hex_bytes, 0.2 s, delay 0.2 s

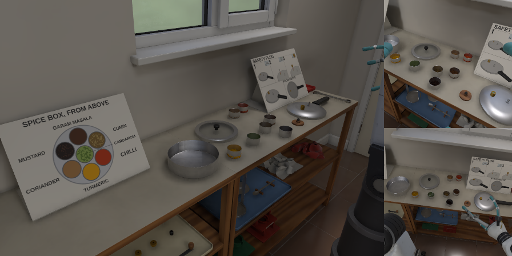R 699 315 1136, -85 39 36, 51 38 77, 175, tips 0 -96 200, 83 48 200, -83 48 200. Base. Camera 656, 0 46 89, 100 0 0

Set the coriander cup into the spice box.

80481693F7E77E57E51A680087C8017997C28018677C28018017FB801
